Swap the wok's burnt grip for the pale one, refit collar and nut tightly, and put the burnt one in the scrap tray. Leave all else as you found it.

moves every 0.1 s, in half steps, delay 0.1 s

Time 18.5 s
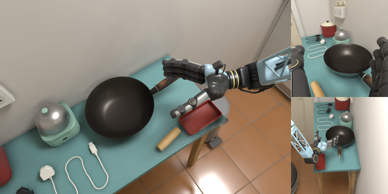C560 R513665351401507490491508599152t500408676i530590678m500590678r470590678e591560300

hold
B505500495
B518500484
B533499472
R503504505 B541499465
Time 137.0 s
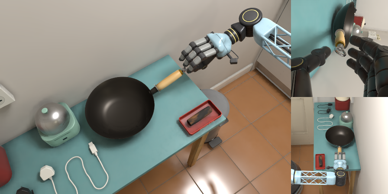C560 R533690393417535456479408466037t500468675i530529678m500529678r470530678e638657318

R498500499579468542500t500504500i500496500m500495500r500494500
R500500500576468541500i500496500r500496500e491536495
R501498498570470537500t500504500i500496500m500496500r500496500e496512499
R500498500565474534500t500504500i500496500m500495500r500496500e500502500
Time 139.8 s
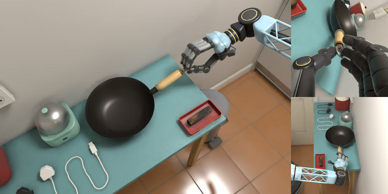C560 R533690392417534456448425541010t500482677i530515678m500515678r470514679e638638321

R499498498415536455500e487448509
R499498498415534455500t500502499
R500498500415534457500
R498496499415536455500t500502499m500499499
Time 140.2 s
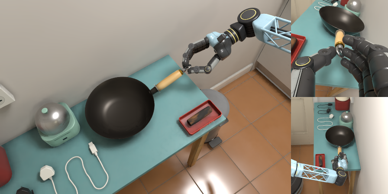C560 R533690392417534456451492587009t500482676i530515678m500515679r470514679e633624324

R498498499415536455500
R500498500415536455500
R500500500415534455500e468456511
R500498500417534455500
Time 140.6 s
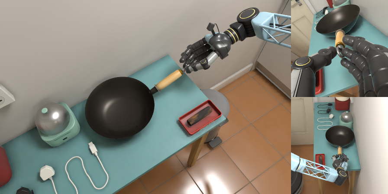C560 R532689392417534456482558580009t500483676i530515678m500516678r470514678e627613326

R498500499417534457500t500502500
R498500501419534458500m500498500
R498500501419534456500
R500500500419534456500
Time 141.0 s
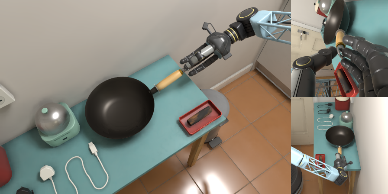C560 R532689392417534456516590540008t500483676i530515678m500515678r470514678e621607328

R498500499419534458500m500498499e467472507
R498502499419534458500m500497499
R498500499419532458500
R498500499421532458500
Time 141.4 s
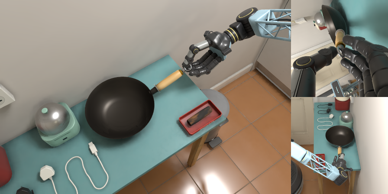C560 R532689392417534456549582470008t500484676i530515678m500515678r470514678e611599331

R498500499422532459500m500497499
R499500498422532459500
R498500499424530459500t500500499r500501500
R498498499451520473500t500495500i500504500m500501499r500504500
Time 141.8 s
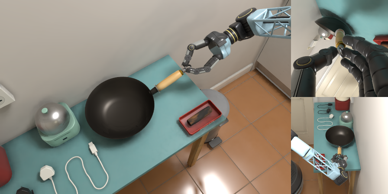C560 R532690392417534456555534424007t500484676i530515678m500515678r470514678e603595332

R499498498488506492500t500491500i500507500m500506499r500508500
R501498498520492510500t500489501i500510500m500511499r500510500
R500498500538484521500t500488500i500511500m500515499r500511500e526512495
R500500500556476531500t500489500i500510500m500514500r500510500
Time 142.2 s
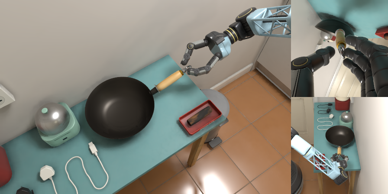C560 R532689392417535456555536425022t500476676i530522678m500522677r470522678e602594332

R502502499570470537500m500507501
R500500500578468539500t500496500
R500498500578468541500m500499501
R502500501578468541500
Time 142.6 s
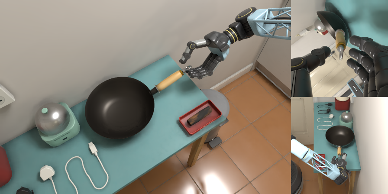C560 R532689392417535456549583473040t500468676i530530678m500531678r470530678e611599331

R502500501579468542500e545530490
R500498500581466542500
R500500500581466544500
R500500500581466544500
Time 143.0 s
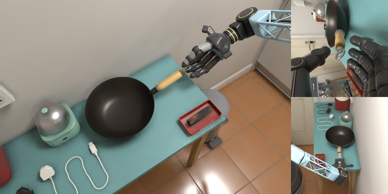C560 R532689392417535456520591535039t500468676i530530678m500531678r470531678e619605329

R502500499581466542500
R502498501581466542500
R500500500583466545500e537544488
R500502500583466545500
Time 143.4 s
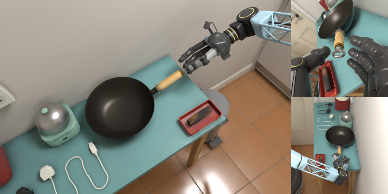C560 R532689392417535456480555581039t500468676i530530678m500531678r470531678e627613326

R502500501585464545500t500504500i500496500m500496500r500496500e535556487
R500498500585464545500t500505500i500494500m500495500r500494500
R500500500585464545500t500505500m500495500
R501500498585466545500t500505500i500494500m500495500r500494500
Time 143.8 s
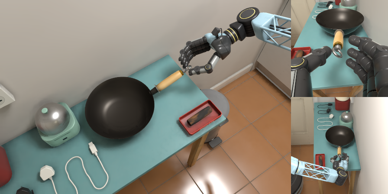C560 R532689392417534456450489586031t500471676i530526678m500526678r470526679e633624324

R500500500585466545500t500505500i500495500m500495500r500495500
R500500500585464545500t500501500i500499500m500499500r500498500
R500500500576468539500t500501500i500499500m500499500r500499500
R500500500545482524500t500501500i500499500r500499500e511534491
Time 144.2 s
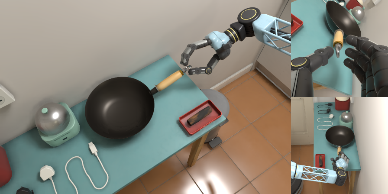C560 R532689392417535456446430547025t500475676i530522678m500523678r470522678e637635322

Rt500507498i500495499m500496499r500495499
Rt500502500i500498500m500498500r500498500
R498500499t500504499i500498499m500498499r500497499
Rt500499501i500501500m500499500r500501500
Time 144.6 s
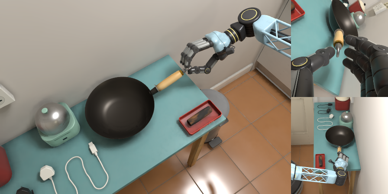C560 R532689392417534456448425541019t500478675i530519678m500521678r470519678e638637321

hold
R501500498
R503502497497502497500t500500501m500500501r500499500
R504504495495504496500t500504500i500496500m500497500r500496500
R504502495495506496500t500506500m500496500r500495500
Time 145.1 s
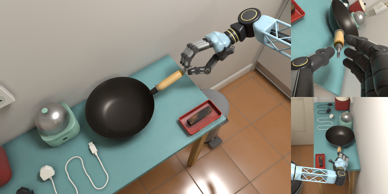C560 R533690392417535457447427543019t500478676i530520678m500520678r470519678e638636321

R503502497494504498500i500496500m500495500
R501500498494502498500t500504499i500499500m500498500r500499500
R498500499484506491500t500501500
R501500498471512485500t500501500m500499500r500499500
